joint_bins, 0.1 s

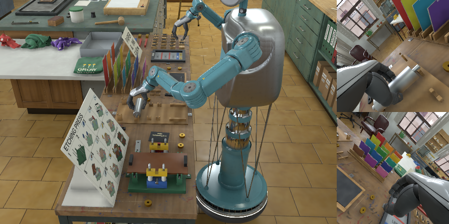R joints -11 54 44 136 65 -94 18, 345 -420 210, 0 0 -100, 100 0 0, 27, tips 14 26 124, 21 68 125, 4 68 125. L joints 62 32 -74 95 29 -71 65, 553 136 36, 0 0 -100, -100 0 0, 34, tips 15 -22 124, 23 -71 126, 6 -71 125. Torso joints 351. Base. Camera 340 1636 949, 3 -85 -53, -100 -4 0

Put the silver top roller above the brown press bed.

128 128 128 128 128 128 128 73 128 128 128 128 128 128 128 128 128 132 130 131 134 133 121 126 49 128 128 128 128 128 128 128 128 128 128 128 128 128
